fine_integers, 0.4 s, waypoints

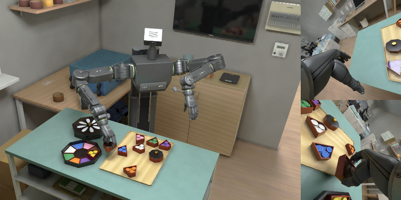R 541 -388 99, 15 -13 -98, 83 56 5, 49, tips 12 8 104, 20 70 105, 5 70 105, -8 36 48, -18 35 43. L 529 91 235, 0 0 -100, -100 0 0, 81, tips 13 10 103, 18 -89 104, 3 -90 105, -11 -90 102, -24 -88 86. Base. Camera 1892 -610 1143, -83 28 -48, 29 96 6
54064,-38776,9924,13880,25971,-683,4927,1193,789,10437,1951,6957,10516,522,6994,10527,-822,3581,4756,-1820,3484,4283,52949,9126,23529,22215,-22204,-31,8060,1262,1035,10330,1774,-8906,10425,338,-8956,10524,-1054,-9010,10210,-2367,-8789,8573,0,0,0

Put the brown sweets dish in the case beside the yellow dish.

50828,-42148,9876,7154,28526,62,3480,1269,2766,10152,1875,5957,10434,501,6061,10383,-833,3521,4812,-1794,3487,4278,52939,9128,23531,22218,-22206,-33,8060,1262,1035,10330,1774,-8906,10425,338,-8956,10524,-1054,-9010,10210,-2367,-8789,8573,4,-2,0
